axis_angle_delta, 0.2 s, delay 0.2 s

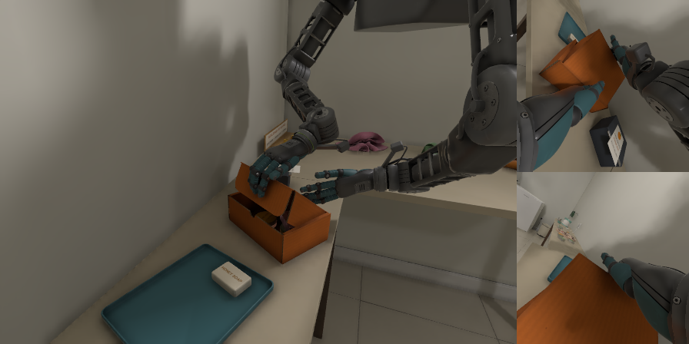R 352 167 119, 38 22 -90, 77 45 44, 0, tips 56 104 74, 22 83 126, 2 83 125, -12 81 121. L 189 46 115, 49 -87 0, -81 -46 35, 29, tips 55 -104 74, 27 -144 97, 4 -152 104, -18 -145 97. Base. Camera 454 733 419, -12 -91 -40, -99 13 0

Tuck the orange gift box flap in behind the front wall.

right position: -0.6 -0.4 -2.1; rotation: -0.50 0.86 -0.06 7.2; thumb: 0.0 0.0 0.0; index: -0.3 0.1 -0.1; middle: 0.2 -0.1 0.1; ring: 0.0 -0.5 0.0
left position: 0.0 0.1 -0.1; rotation: 0.02 -0.02 -1.00 0.5; gripper: 3.1; thumb: 0.1 0.0 0.0; index: 0.0 0.0 0.0; middle: 0.1 -0.5 -0.7; ring: 0.0 0.0 0.0
base: 0.0 0.0 0.0
